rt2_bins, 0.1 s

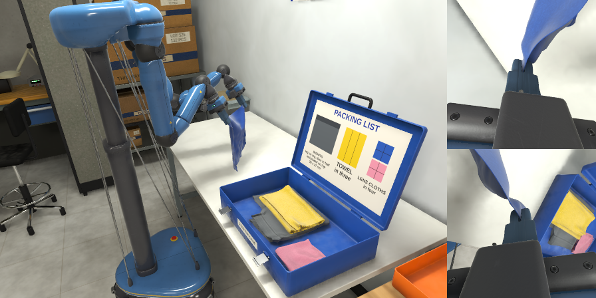R 412 -120 309, 41 -22 -88, 61 -65 45, 2. L 589 58 311, 42 -23 -88, -60 66 -45, 2. Base. Camera -101 -1467 850, 30 85 -43, 93 -37 -7

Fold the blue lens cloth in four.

0 128 128 128 128 128 128 255 128 128 128 128 128 128 246 128 128 128
